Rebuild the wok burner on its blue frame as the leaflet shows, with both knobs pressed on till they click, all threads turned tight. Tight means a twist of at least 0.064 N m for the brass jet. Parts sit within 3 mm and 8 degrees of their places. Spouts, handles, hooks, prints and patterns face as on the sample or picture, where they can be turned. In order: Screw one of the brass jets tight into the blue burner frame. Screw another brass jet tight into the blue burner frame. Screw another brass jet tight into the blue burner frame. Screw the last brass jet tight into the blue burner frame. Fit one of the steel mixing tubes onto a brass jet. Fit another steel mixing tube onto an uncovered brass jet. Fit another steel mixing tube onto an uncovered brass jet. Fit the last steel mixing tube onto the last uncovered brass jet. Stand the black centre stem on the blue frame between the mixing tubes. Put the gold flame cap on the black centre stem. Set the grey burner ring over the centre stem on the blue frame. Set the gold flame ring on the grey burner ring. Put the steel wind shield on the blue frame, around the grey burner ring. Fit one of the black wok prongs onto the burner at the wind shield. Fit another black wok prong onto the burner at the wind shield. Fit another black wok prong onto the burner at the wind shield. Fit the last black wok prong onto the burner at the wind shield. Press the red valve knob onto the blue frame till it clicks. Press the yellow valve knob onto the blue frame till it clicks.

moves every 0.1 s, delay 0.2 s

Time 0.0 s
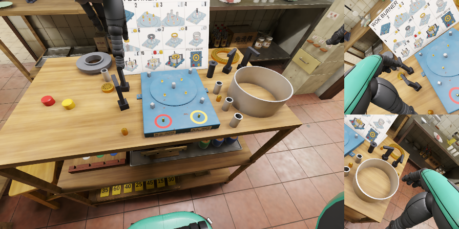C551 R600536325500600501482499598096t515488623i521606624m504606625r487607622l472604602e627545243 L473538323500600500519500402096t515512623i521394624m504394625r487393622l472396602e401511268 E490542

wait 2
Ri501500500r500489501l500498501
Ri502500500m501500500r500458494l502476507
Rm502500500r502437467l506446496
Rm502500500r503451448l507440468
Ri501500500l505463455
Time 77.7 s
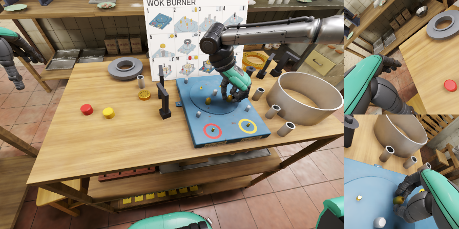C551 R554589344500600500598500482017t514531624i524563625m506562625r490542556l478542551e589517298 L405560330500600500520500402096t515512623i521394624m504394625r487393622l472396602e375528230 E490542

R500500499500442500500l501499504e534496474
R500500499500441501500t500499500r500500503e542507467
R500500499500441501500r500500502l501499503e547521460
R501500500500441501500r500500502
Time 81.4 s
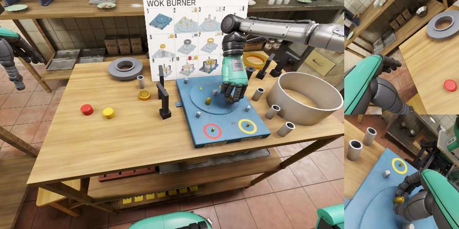C551 R554589344500600500512500401014t514532625i524562625m506561625r490540566l479539559e588526300 L405560330500600500520500402096t515512623i521394624m504394625r487393622l472396602e375528230 E490542

R501500499500557500500t503522492i498492496m500491495r500500497l501500497e535502477
R501499499500559500500r500500497l501500497
R501498499500560500500t504522492i499491497m499490496r500500497l501500497
R500498498500560500500t504522491i499490497r500500497e541501460
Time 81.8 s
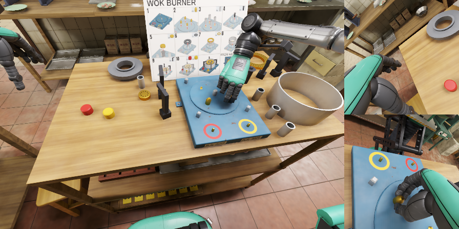C551 R554590344501600500447500415010t514535624i523561624m506559624r490540564l479539558e597526294 L405560330500600500520500402096t515512623i521394624m504394625r487393622l472396602e375528230 E490542

R500498498501560500500r500500497l500500498
R499499498501559500500t503520492i498491497r500500497l500500498
R499499498501556500500t503519493m500492496l500500498
R499499498501552500500t503517494i498492497m501493497r500501498l500501498e520503465
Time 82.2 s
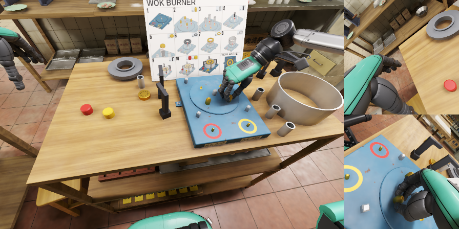C551 R554589344501600500401501483008t514536624i524561625m505559624r490540561l479539554e613526279 L405560330500600500520500402096t515512623i521394624m504394625r487393622l472396602e375528230 E490542

R498499499500548500500t503516494m501494497r500501498
R498499499500546500500t502514495i498493498m500495498l500501499
R498499498501544499500m500495498r499501499l500501499
R498499499501544499500t502514495i499494498
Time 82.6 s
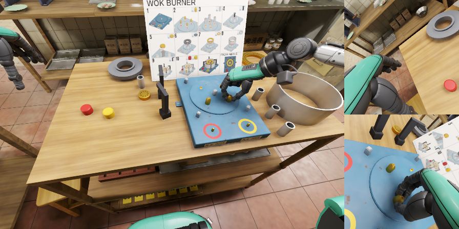C551 R554590344500600499416501554008t514536624i524561625m506558624r491540558l479540552e622528265 L405560330500600500520500402096t515512623i521394624m504394625r487393622l472396602e375528230 E490542

R498499500501545499500r500501499l500501499
R498499500501546499500r500502499
R498499500501550499500
R498499501500556499500e481485538
